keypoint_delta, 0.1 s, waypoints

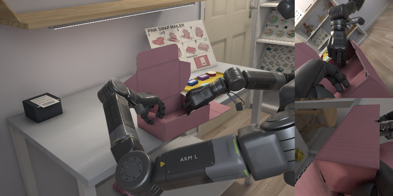R 145 526 1097, -45 65 61, -80 0 -60, 0, tips 16 40 123, 24 52 126, 5 51 125, -10 43 56, -22 42 51. L 2 481 932, 18 94 30, -76 33 -56, 24, tips 17 -30 123, 23 -69 124, 6 -68 123, -10 -40 62, -21 -39 56. Base. Camera 549, -2 39 92, 100 5 0

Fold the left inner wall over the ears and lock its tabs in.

R500505502507500503506501504t506535481i493477488m500491495r500500500l501500499 L520502514460503471470518479t498503501i500498501m500497502r500500498l500500499 B500500500
